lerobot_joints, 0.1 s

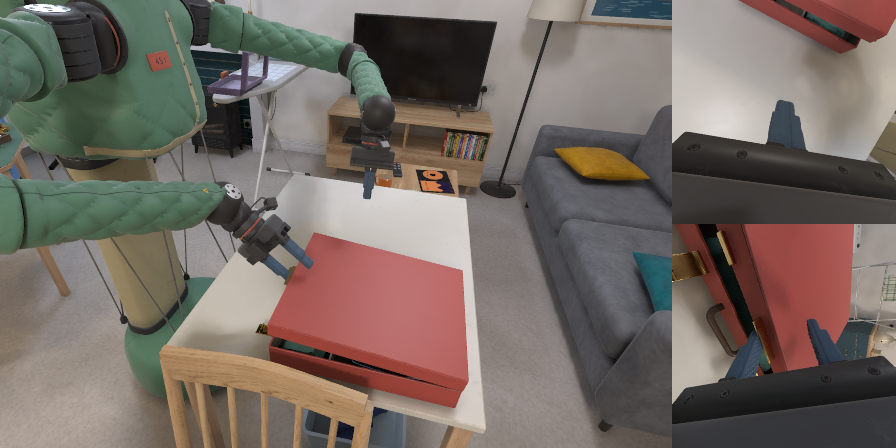R joints 85 74 -121 136 7 -59 5, 613 -350 131, 75 -1 -66, 66 0 75, 56. L joints 75 30 -88 105 81 -70 -6, 713 -57 171, 0 -31 -95, -99 -16 5, 0. Torso joints 751. Base. Camera 815 -924 668, -17 81 -57, 97 23 3
{"right_j1.pos": 84.7, "right_j2.pos": 74.0, "right_j3.pos": -120.7, "right_j4.pos": 135.6, "right_j5.pos": 6.8, "right_j6.pos": -59.2, "right_j7.pos": 4.5, "right_grip.pos": 51, "left_j1.pos": 75.1, "left_j2.pos": 30.4, "left_j3.pos": -87.6, "left_j4.pos": 105.5, "left_j5.pos": 80.7, "left_j6.pos": -70.5, "left_j7.pos": -6.0, "left_grip.pos": 0, "t1.pos": 751.3, "forward.pos": 0.0, "left.pos": 0.0, "turn_left.pos": 0.0}

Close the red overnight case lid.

{"right_j1.pos": 83.0, "right_j2.pos": 73.5, "right_j3.pos": -120.8, "right_j4.pos": 134.9, "right_j5.pos": 4.3, "right_j6.pos": -59.1, "right_j7.pos": 6.0, "right_grip.pos": 51, "left_j1.pos": 75.1, "left_j2.pos": 30.4, "left_j3.pos": -87.6, "left_j4.pos": 105.4, "left_j5.pos": 80.6, "left_j6.pos": -70.5, "left_j7.pos": -6.0, "left_grip.pos": 0, "t1.pos": 751.3, "forward.pos": 0.0, "left.pos": 0.0, "turn_left.pos": 0.0}
